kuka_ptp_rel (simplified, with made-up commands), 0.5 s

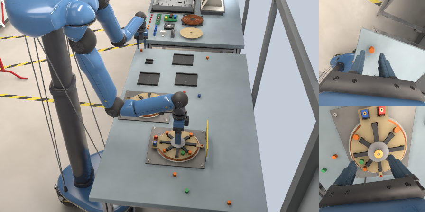R joints 9 11 101 0 -112 -4, 490 -281 972, 0 0 -100, 8 100 0, 86. L joints 68 21 75 0 -97 -156, 261 666 906, 0 -1 -100, 100 4 0, 37. Torso joints 792. Base. Camera 411 -1471 2174, -1 76 -65, 100 1 0

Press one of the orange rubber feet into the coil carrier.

R: PTP_REL {A1 -0.16, A2 -0.03, A3 0.11, A4 -0.07, A5 -0.06, A6 0.13}
L: PTP_REL {A1 0.61, A2 1.06, A3 -2.52, A4 0.20, A5 1.16, A6 -0.17}
